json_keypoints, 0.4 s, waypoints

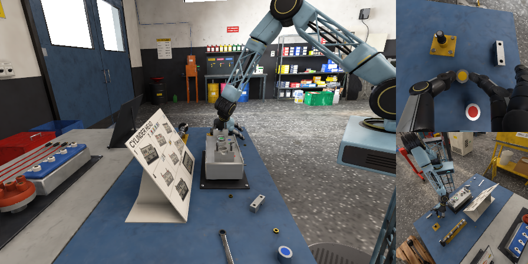R 761 -35 34, 36 -49 -80, -78 -62 3, 27, tips 0 -25 175, 30 117 163, 0 25 177, -30 117 163. Base. Camera 149 944 465, 60 -73 -33, -78 -62 -3
{"arm": {"points": [718.2, 23.5, 129.3, 779.5, -20.4, 33.1, 743.2, -49.5, 34.5], "thumb": [0.0, -25.0, 175.2], "index": [30.3, 116.7, 163.0], "middle": [0.0, 24.9, 177.3], "ring": [-30.3, 116.7, 163.0]}, "base": [0.0, 0.0, 0.000]}

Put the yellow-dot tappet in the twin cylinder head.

{"arm": {"points": [707.0, 38.7, 176.3, 763.2, -9.2, 80.4, 738.8, -29.2, 81.3], "thumb": [0.0, -16.8, 172.4], "index": [30.3, 104.1, 171.4], "middle": [0.0, 11.1, 173.0], "ring": [-30.3, 104.1, 171.4]}}
